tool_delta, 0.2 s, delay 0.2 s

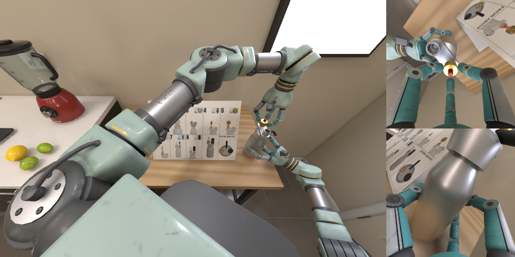R 316 529 393, -71 -1 70, 70 1 71, 63, tips 0 -61 146, 16 23 143, -18 23 143. L 311 381 406, 0 100 0, -98 0 21, 33, tips 0 24 147, 21 -12 147, -21 -13 147. Base. Head 33 47. Camera 1424, 0 73 68, 100 0 0

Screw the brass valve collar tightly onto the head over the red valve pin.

R495499499500499499485t500526498i501485498m495482499 L500500507500500425499i500500500m500500500 B500500500
